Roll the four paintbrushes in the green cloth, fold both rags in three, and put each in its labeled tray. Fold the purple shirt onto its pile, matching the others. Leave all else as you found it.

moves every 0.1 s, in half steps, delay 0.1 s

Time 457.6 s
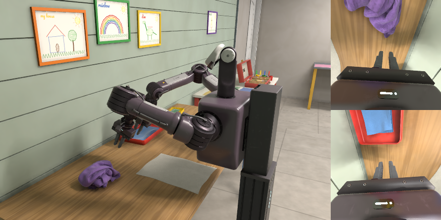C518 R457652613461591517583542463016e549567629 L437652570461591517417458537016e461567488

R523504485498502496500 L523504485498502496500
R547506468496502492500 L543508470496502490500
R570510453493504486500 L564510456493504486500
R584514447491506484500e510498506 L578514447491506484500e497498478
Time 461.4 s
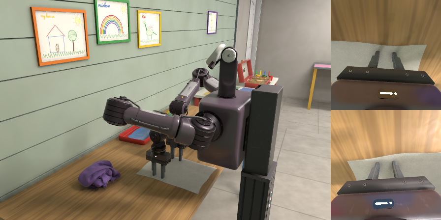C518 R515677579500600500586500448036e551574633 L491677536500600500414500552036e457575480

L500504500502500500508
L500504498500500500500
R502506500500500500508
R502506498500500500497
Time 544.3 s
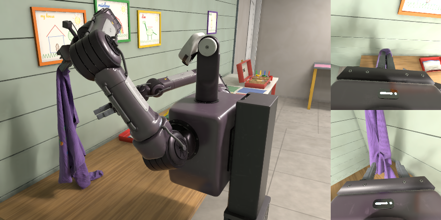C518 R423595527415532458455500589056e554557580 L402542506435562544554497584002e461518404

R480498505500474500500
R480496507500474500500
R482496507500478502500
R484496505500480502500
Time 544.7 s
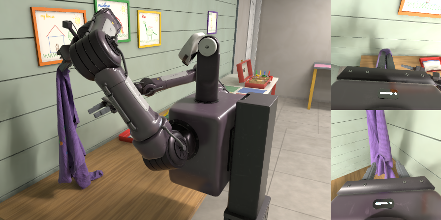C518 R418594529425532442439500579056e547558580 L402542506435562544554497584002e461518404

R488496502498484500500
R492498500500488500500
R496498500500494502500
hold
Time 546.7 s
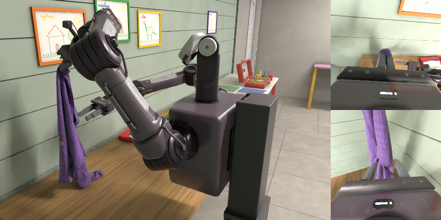C518 R409597523432531434430500572056e534560577 L402542506435562544554497584002e461517404

R477508471e463502485
R483504479e472506489
R492502488
hold
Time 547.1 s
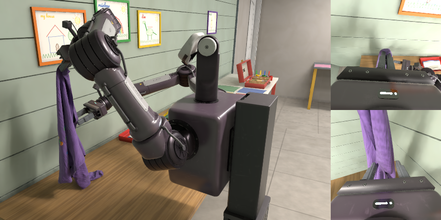C518 R403599517432531434430500572056e526560574 L402542506435562544554497584002e461517404

hold
hold
hold
R504498500
hold
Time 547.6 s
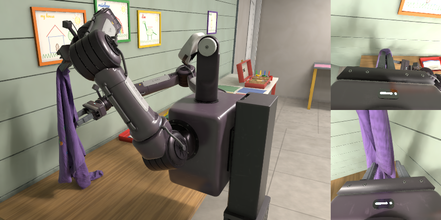C518 R403599516431531434431500572056e526560574 L402542506435562544554497584002e461517404

hold
hold
hold
R502500498500500500460
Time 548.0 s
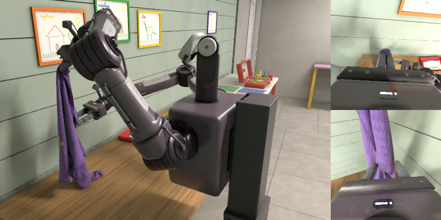C518 R403599517431531434431500572056e526560574 L402542506435562544554497584002e461517404

R502500498500500500460
R502498498500500500460
hold
R504498498500500500460
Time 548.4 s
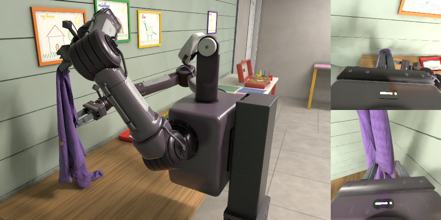C518 R403599517432531434431500572048e526560574 L402542506435562544554497584002e461517404

R504498500500500500490
R502498500500500500490
R502498498500500500495
hold
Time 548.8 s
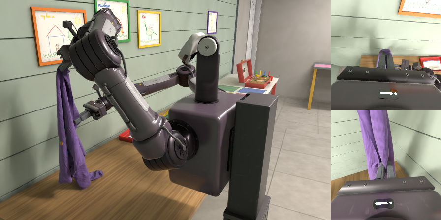C518 R403599517432531434431500572006e526560574 L402542506435562544554497584002e461517404

hold
R502498500
hold
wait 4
R512492512506504500500 L502500496498500502500
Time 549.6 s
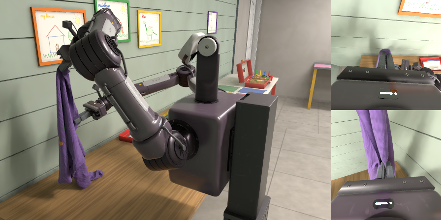C518 R403599517432531434431500572004e526560574 L402542506435562544554497584002e461517404

R521486525512508498500 L500502494496500502500
R525482529514510497500 L502502494494502502500
R525482529512510498500 L502502494494502502500
R523484531512510498500 L500504494494500502500
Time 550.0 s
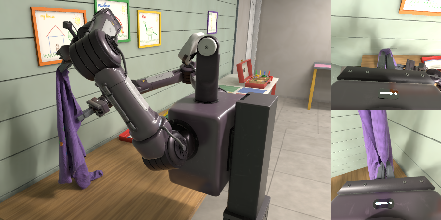C518 R406597521429536440434496575004e531556575 L401543506435562543555500584002e461517405

R521484531512510498500 L498504494494500502500
R523484529512510498500 L500504494494502502500
R523484529514510497500 L500502494
R523482527514510497500 L500502494496502500500
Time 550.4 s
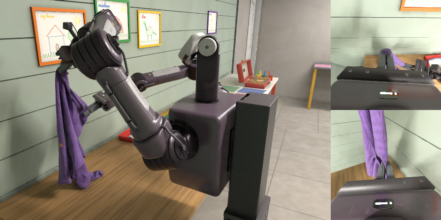C518 R411594528425542448440490579004e539551576 L401544505434563541556505583002e462517405

R523478527512510498500 L500502494494502500500
R521476525510512494500 L502504496496504500500
R521474525508514492500e518472487 L504504498498506500500
R519470523506514492500 L502504498498508500500
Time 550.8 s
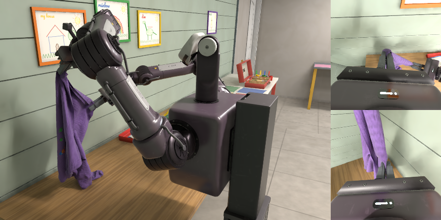C518 R415589535423548459446485583004e545547575 L400545504435565540557507582002e462517406

R519468521506512490500 L502504496498508498500
R519468521506512490500 L502504498500508498500
R521468521506512492500 L502504500500508498500
R521468521506512492500 L502504500498508498500
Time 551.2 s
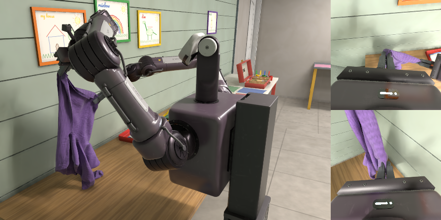C518 R419583540423555468453485587004e550541573 L401546504438566543562507578002e460518404

R521468521506514490500 L504504498498508498500
R519468521508514490500e502486492 L504504498500508498500
R519468521508512492500 L502504498500508498500e482510499
R519468521506512492500 L502504498498508498500e480512503
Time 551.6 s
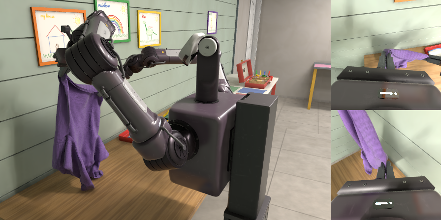C518 R424576546424562478461484590004e553538570 L401547504442567546566507575002e459519402

R517468519506514490500 L502504498498506498500
R514468513504514492500 L502502500500506498500
R512468510502514496500e496490492 L504502500500506498500
R510468508500516498500e492498498 L504502498500506498500
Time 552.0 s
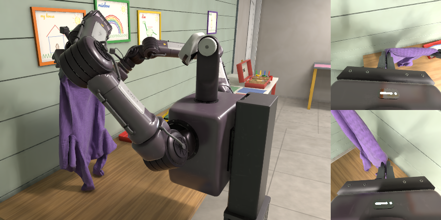C518 R427570550427567488468483593004e554533567 L401548505445569548570506571002e456521402

R508468508500516498500 L504502500500504498500
R508468506502516498500 L502502500500504498500
R508468506502516498500 L502502500500504498500
R508468506500516498500 L502502498502506498500
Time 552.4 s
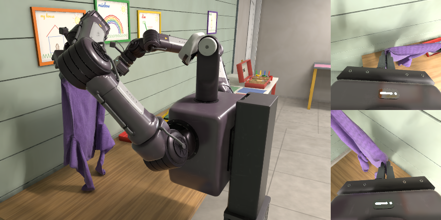C518 R429563552427569496479483596004e553531565 L401549505448570549573506568002e455522401

R510468506500516498500 L504502498502506498500
R510468504502516498500 L504504500500504496500
R508466506502516498500 L504502500500504496500
R508468506502516498500 L504502500500506498500
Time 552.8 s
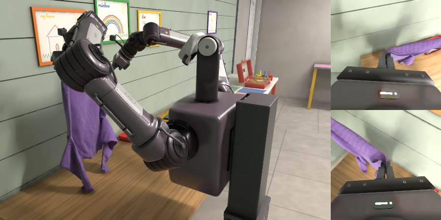C518 R430556554429570505490483598004e553527561 L401550505452571552575503566002e454523400

R508470506500516498500e482494489
R508482502 L502500498500502498500
R504494500
hold
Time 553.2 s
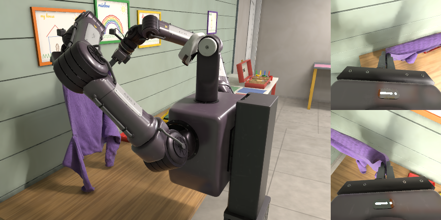C518 R431551555431571512500483599004e550525559 L401551505454572553577502564002e454524400

L504498500
hold
hold
hold
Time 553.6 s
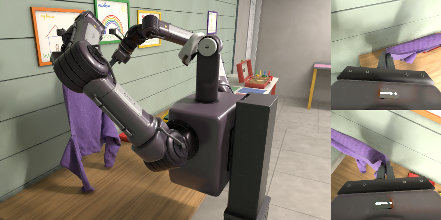C518 R431551555431571512500483598004e550525559 L401551506454572553577502564002e454523400

hold
hold
hold
hold
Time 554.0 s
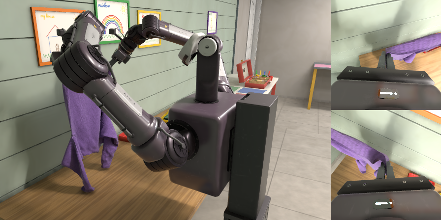C518 R431551555431571512500483598004e550525559 L401551506454572553577502564002e454523400

hold
hold
hold
hold
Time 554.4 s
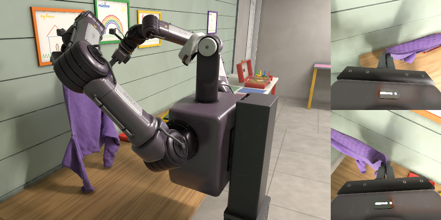C518 R431551555431571512500483598004e550525559 L401551506454572553577502564002e454523400

hold
hold
hold
hold
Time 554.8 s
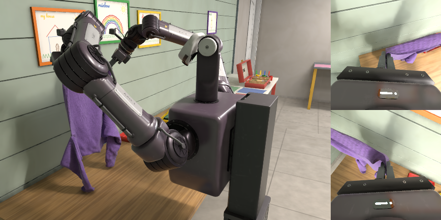C518 R431551555431571512500483598004e550525559 L401551506454572553577502564002e454523400

R490502510500504504500 L486502505502500504500
R477510523500506506500 L472510511
R475530525498506504500 L468530513502502502500
R483548521496506502500 L474548507
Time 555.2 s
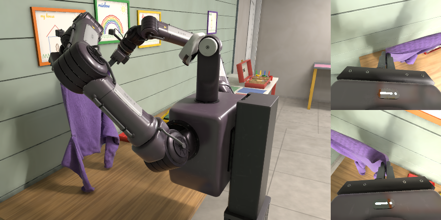C518 R429551557429569514502483598004e549526559 L399552507453571553577503564002e452524401

R502556506494504498500 L498558496498502496500
R522558489494500492500 L521558485496502492500
R535556479494498490500 L535556479494500490500
R539554477494500490500 L537554475494500490500
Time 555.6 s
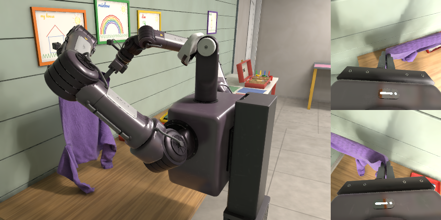C518 R428564559431572512504487599004e548530564 L397564507456573553578502563002e448529399

R539554477494500490500 L537554475494502490500
R539552477494498490500e514510511 L539552475494502490500
R543550474494498490500 L543550472494502490500
R547546472496500492500 L547546472494502492500
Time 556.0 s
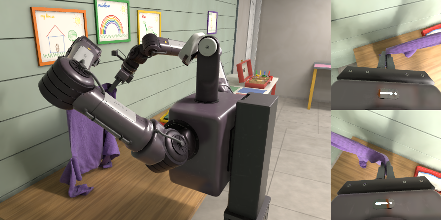C518 R436576554437577508502491600004e552533567 L405576502462578550578499562002e446532395

R547544470496500492500 L547544472494502492500
R545544470494498492500 L545544470494500492500
R545546472494498490500 L545546470496500490500e499512482
R545546474496500490500 L545546472496502490500
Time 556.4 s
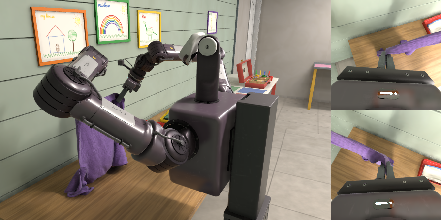C518 R446586548441581505500494600004e557537570 L415586496467582546579497562002e445535390

R545546472496500490500 L545546470494502492500
R547546470494498492500 L545546470494502492500
R547546472494498492500e514514509 L545546472496502490500
R545544472496500492500e512510506 L545544472496502490500
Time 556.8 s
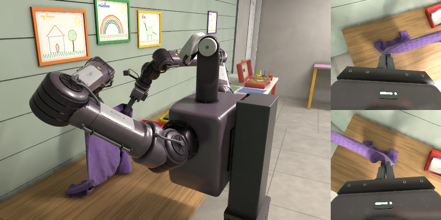C518 R456597543447585501499498600004e560541573 L424597490473586544579494561002e445538385

R541540472496500492500e508510506 L541542472494500492500
R537536477496498492500 L537538475494500494500
R529530483496498494500 L531528483496502494500
R524522487496500496500 L524520487
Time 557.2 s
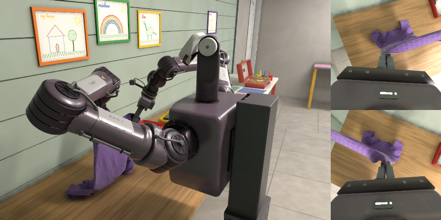C518 R464606537452588498498501600004e563543574 L433607485478589540579492561002e444541382

R514510491 L512510492
R506502496
hold
hold
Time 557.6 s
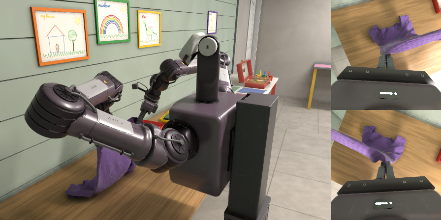C518 R467610536453588497498503600004e564545575 L436610483480590540579491560002e444543381

hold
hold
hold
L502500498
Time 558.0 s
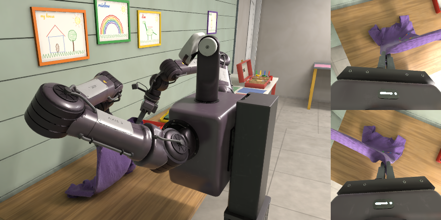C518 R467610536454589497498503600004e564545575 L436610483480590540579491560002e444542381

hold
hold
L502498498
hold
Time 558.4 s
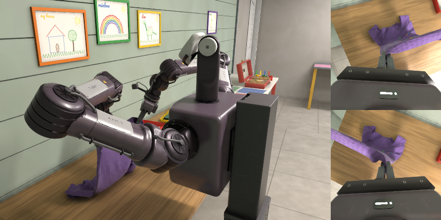C518 R467610536454588497498503600004e564545575 L436610483480590540579491560002e444543381

hold
L500498498
R500498500 L498498500 B499500500
R496498502 L496498502 B497500500
R492498504 L494498504 B495500500
R492498506500500500500 L492498504 B493500500
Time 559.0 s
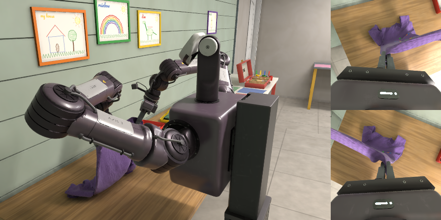C518 R467610536454589497498503600004e564545575 L435610483480590540579491560002e444543381

R490498508 L488498506 B491500500
R486498509 L484498509 B490500500
R482498511 L484500511e499494514 B489500500
R480500513 L480500511e499492516 B488500500
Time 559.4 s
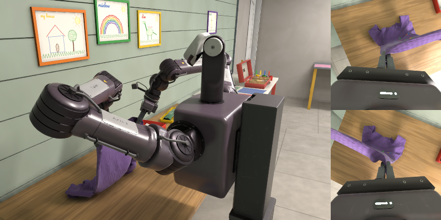C518 R467610536454589497498503600004e565544573 L436610483480590540579491560002e446542381

R478498513 L478498513 B487500500
R478498513 L478498513 B486500500
R479498515 L476498513500500500500 B485500500
R477498515 L476498513 B484500500
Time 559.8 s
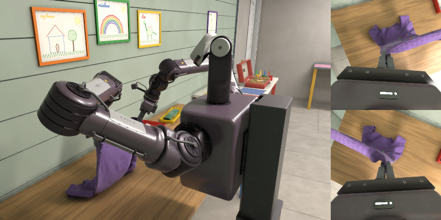C518 R467610536454589497498503600004e567544570 L435610483480590540579491560002e451541381

R475498515 L475498515 B484500500
R475498515e478490493 L475498515 B484500500
R475498517 L475498515 B484500500
R475498515 L475498515 B484500500
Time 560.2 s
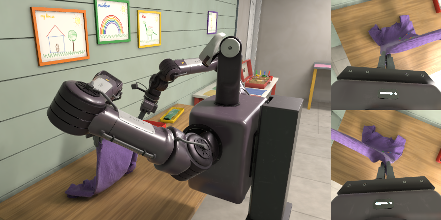C518 R467610536454589497498503600004e569543565 L435610483480590539579491560002e455541381

R477498515 L477498515 B484500500
R479498515 L477500515 B485500500
R478498513 L478498513 B486500500
R478498513 L480498513 B487500500
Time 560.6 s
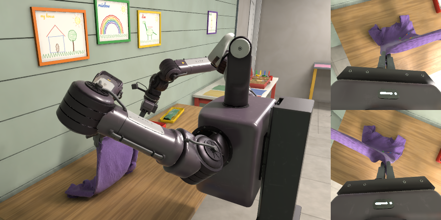C518 R467610536454589497498503600004e571542561 L436610483480590539579491560002e460541381

R482498511 L480498511 B488500500
R484498511 L484498509 B489500500
R486498509 L486498509 B490500500
R490498506 L488498506e501494516 B492500500
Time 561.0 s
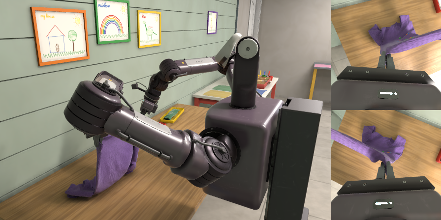C518 R467610536454589497498503600004e572542558 L436610483480590539579491560002e463541382

R492498506 L492498504 B494500500
R494498504 L494498504 B496500500
R496498502 L496500502 B497500500
hold
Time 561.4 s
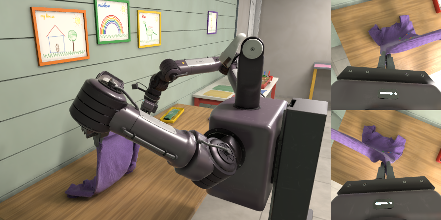C518 R467610536454589497498503600004e572542556 L436610483480590540579491560002e466540382

L502498498
hold
hold
hold
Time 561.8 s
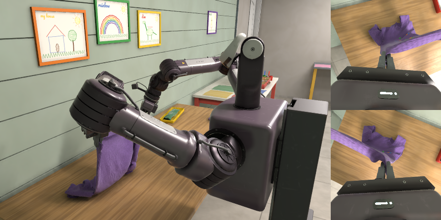C518 R467610536454589497498503600004e573542555 L436610483480590540579491560002e466540382

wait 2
R514510491498500498500 L514510491500500498500
R527522483498500496500 L527522483498500496500
R537532477496500494500 L537532477496502494500
R545538472496498494500 L543538472496502494500
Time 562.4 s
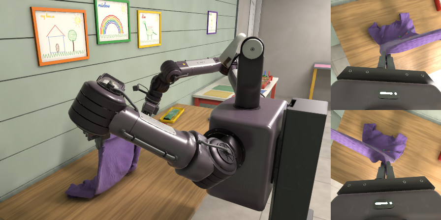C518 R470612534455589496498504600004e574543556 L438612481481590539579490560002e466541381

R547544472496498494500 L547544470496500494500
R549544470496500492500 L549544470496500492500
R547542470496500492500 L547542472496502492500
R547542470496498492500e508510506 L547542470496502492500e498510492
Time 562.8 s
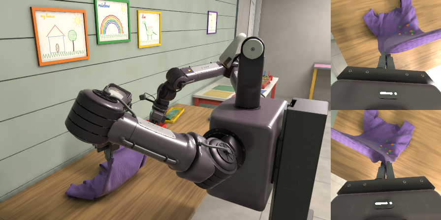C518 R480622528460591493497507600004e577547559 L448622476486592536579488560002e465545377

R547542472494498492500 L547544470494500492500
R549542472494498492500 L547542470496500492500
R549542470496500492500 L547542472496502492500
R547542470496500492500 L547542472496502492500
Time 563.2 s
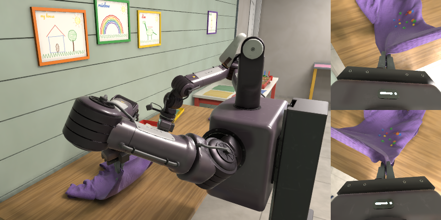C518 R490631522465593489496510599004e580550561 L458631470492594533579486560002e464547374

R545542472496498492500 L547542470496500492500
R547544470494498492500 L547542470496500492500
R547542470494500494500e502512506 L547542470496502494500e496514500
R549542470496500492500e502522508 L547544470496502492500e494512502
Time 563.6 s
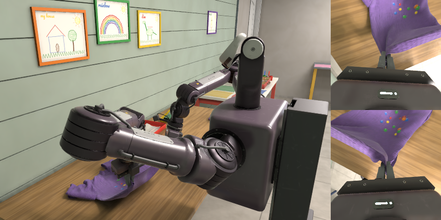C518 R500641516471595486496514599004e581554563 L468641464497595530578483560002e463552372

R547542472496498492500e500536512 L547542472496500492500e490522500
R545544472496498492500 L547544472496500492500e486538499
R545544472496498492500 L545544472496502492500e488536502
R545544472496498492500e500540510 L545544470496502492500e490530504
